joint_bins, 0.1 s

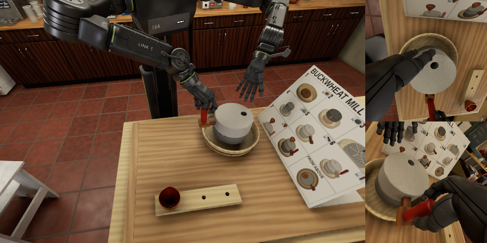R joints 100 33 -123 112 47 -36 64, 498 -45 188, 3 0 -100, 76 64 2, 32, tips 13 17 105, 20 61 105, 5 62 105, -8 35 50, -18 34 45. L joints 74 58 -89 108 89 -45 161, 527 125 228, 41 -87 -28, 12 -25 96, 40, tips 58 -74 73, 29 -122 79, 5 -131 83, -19 -123 80, -41 -103 70. Torso joints 835. Base. Camera 894 -334 633, -62 31 -73, 47 88 -2

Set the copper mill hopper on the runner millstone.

128 128 128 128 129 128 128 108 128 128 128 128 128 128 128 128 128 128 128 129 128 128 129 128 128 128 128 128 128 128 126 128 128 128 128 128 128 128 128 128 128 128 128 128 128 128 128 128 128 128
